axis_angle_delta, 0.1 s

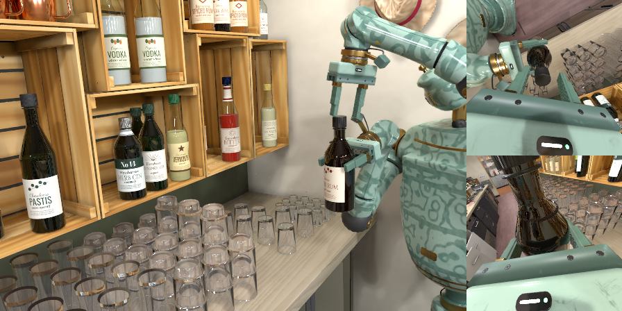R 464 -24 368, 95 23 -23, 23 -97 1, 77. L 446 -6 505, 13 -10 -99, 99 -5 14, 56. Camera 1080 865 630, -34 -92 -21, -93 36 -6

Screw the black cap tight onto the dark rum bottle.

right position: 0.7 -4.9 0.3; rotation: 0.11 0.01 -0.99 6.5; gripper: 6.8
left position: -0.9 2.6 1.7; rotation: -0.68 -0.73 0.00 8.5
